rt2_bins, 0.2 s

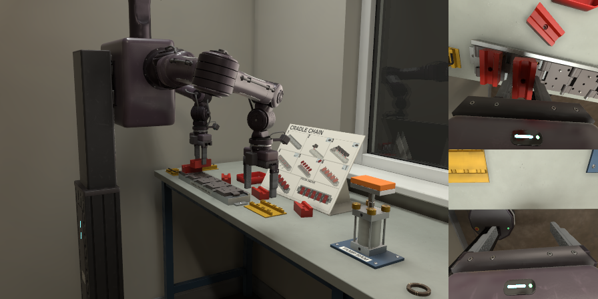R 283 -369 138, -1 0 -100, 7 -100 0, 110. L 389 244 104, 0 0 -100, 12 -99 0, 41. Base. Camera -405 -1378 471, 48 86 -17, 87 -49 0

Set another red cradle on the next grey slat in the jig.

0 128 128 128 128 128 128 0 123 122 117 128 128 109 253 128 128 128
